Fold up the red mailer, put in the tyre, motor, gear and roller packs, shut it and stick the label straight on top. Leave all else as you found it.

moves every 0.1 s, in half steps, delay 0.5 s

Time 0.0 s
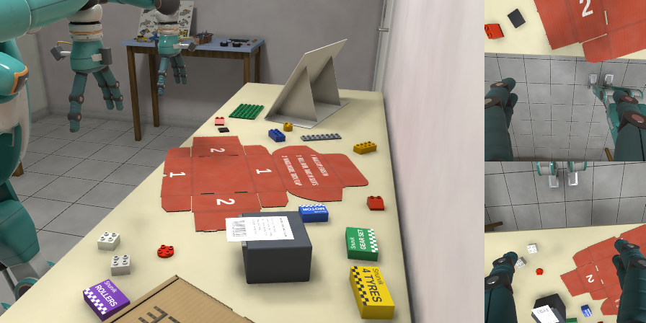C524 R426571463499600500527500596126t500425646i512574647m488574647e403520392 L449583571500600501474501403126t500575645i512426647m488426647e389517616

hold
B502502505
B506508518
B512517536
B517525551
B521529561
B522531565
B521530563
B518526556
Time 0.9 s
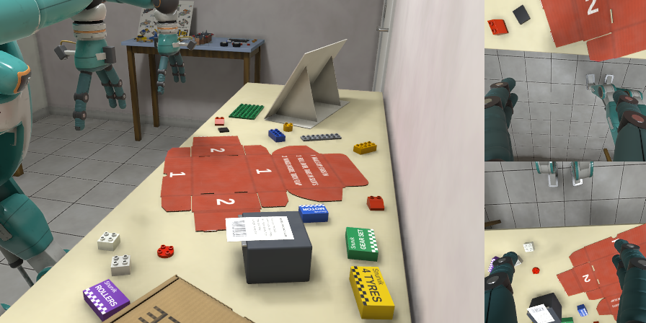C524 R429571469500600500522500598126t500425646i512574647m488574647e411520399 L447582579501600501479501402126t500575645i512426647m488426647e385517621

B515521545
B509513528
B503505511
hold
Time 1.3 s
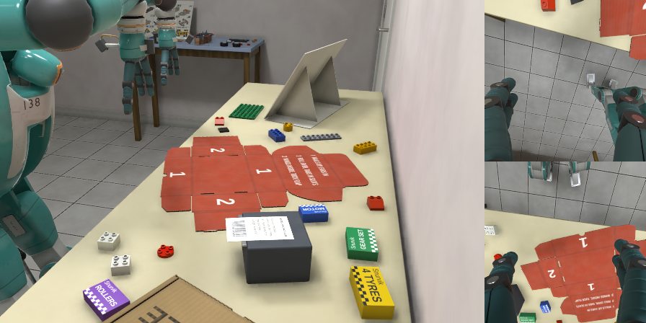C524 R443571499499600500503500600126t500425646i512574647m488574647e438520425 L440583610500600501498501400126t500575645i512426647m488426647e371517639

hold
hold
hold
hold
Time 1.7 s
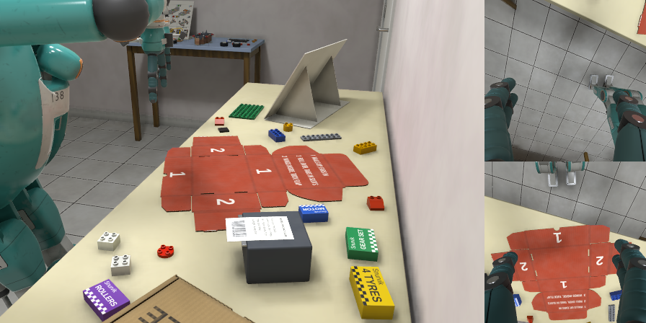C524 R448571515499600499494501600126t500425646i512574647m488574647e449520440 L434583624500600500507500400126t500575645i512426647m488426647e362517647

hold
hold
hold
hold
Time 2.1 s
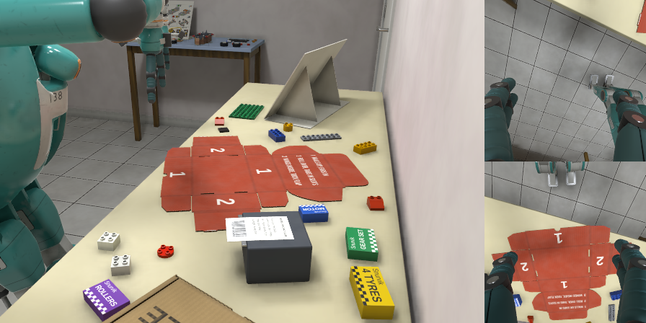C524 R447571513500600500494500600126t500425646i512574647m488574647e449520439 L433583623500600501507501400126t500575645i512426647m488426647e363517646

hold
hold
hold
hold
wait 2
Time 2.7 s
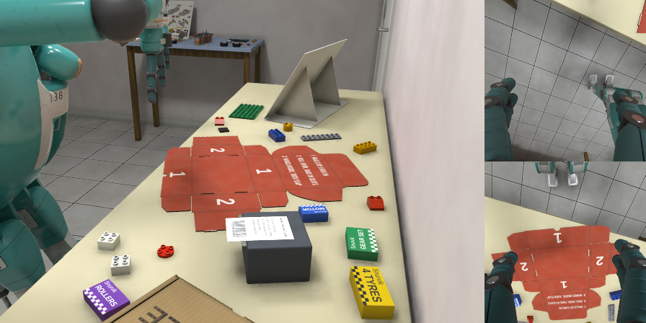C524 R447571513500600500494500600126t500425646i512574647m488574647e449520440 L433583623500600501507501400126t500575645i512426647m488426647e363517646

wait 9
R502502496500506500500t500501500i500499500m500499500 Lt500499500i500501500m500501500
R508514479500538500500t500509500i500491500m500491500 Lt500491500i500509500m500509500
R516528460498572502500t500512500i500488500m500488500 Lt500488500i500512500m500512500
R521534450498590502500t500511500i500489500m500489500 Lt500489500i500511500m500511500
R521534448498592500500t500508499i500490499m500490499 Lt500491500i500511500m500511500
R521534450498592500500t500507500i500489500m500489500 Lt500493500i500511500m500511500
R519534450500592502500t500506500i500489500m500489500 Lt500494500i500511500m500511500
R521534450500592502500t500506500i500488500m500488500e485510449 Lt500494500i500511500m500511500
